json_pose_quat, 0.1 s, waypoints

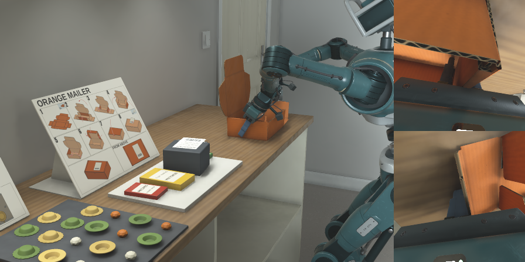R 491 -212 15, -1 25 -97, -1 97 25, 0. L 506 124 23, 50 0 -87, 0 100 0, 22. Base. Camera -133 1888 548, 41 -87 -27, -90 -43 0
{"right": {"position": [0.491, -0.212, 0.015], "rotation": [0.006, 0.005, -0.992, -0.128], "gripper": 0.000}, "left": {"position": [0.506, 0.124, 0.023], "rotation": [0.260, 0.000, 0.966, -0.001], "gripper": 0.022}, "base": [0.000, 0.000, 0.000]}

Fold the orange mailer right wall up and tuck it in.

{"right": {"position": [0.492, -0.205, 0.010], "rotation": [0.005, 0.003, -0.995, -0.096]}, "left": {"position": [0.507, 0.126, 0.011], "rotation": [0.269, -0.004, 0.963, 0.007]}}
